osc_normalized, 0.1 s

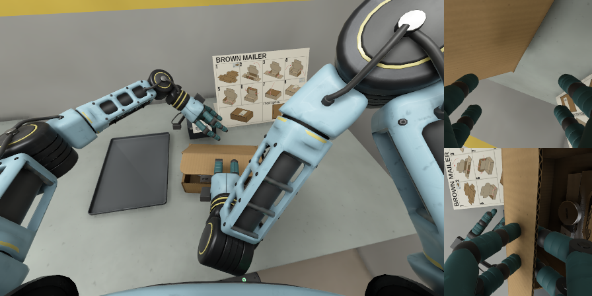R 370 -11 1038, 90 -3 -44, -44 1 -90, 0, tips 18 -4 130, 19 12 129, -19 10 132, -19 -3 129. L 549 14 1010, -11 -75 -65, 92 17 -36, 79, tips 19 48 131, 19 -47 131, -19 -48 131, -19 48 131. Base. Head 0 52. Camera 128 1 1435, 61 0 -79, 0 -100 0

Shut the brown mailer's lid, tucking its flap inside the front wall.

[0.001, -0.003, 0.000, 0.000, 0.000, 0.000, 1.00, 0.000, 0.000, 0.000, 0.000, 0.000, 0.000, 0.000, 0.000, 0.000, 0.000, 0.000, 0.000, 0.000, 0.000, 0.000, 0.000, 0.000, 0.000, -0.43, 0.000, 0.000, 0.000, 0.000, 0.000, 0.000, 0.000, 0.000, 0.000, 0.000, 0.000, 0.000, 0.000, 0.000, 0.000, 0.000, 0.000]
